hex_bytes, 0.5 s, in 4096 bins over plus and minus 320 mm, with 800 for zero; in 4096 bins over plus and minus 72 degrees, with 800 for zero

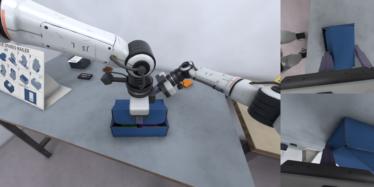R 3 421 425, -81 57 -14, 17 0 -99, 0. L -3 370 262, 0 99 11, -1 -11 99, 0. Base. Head 0 42. Camera 1290, 0 67 74, 100 0 0

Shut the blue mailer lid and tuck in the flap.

800800800800800800FFF8037E289C8C78047FBFFF800800800800800
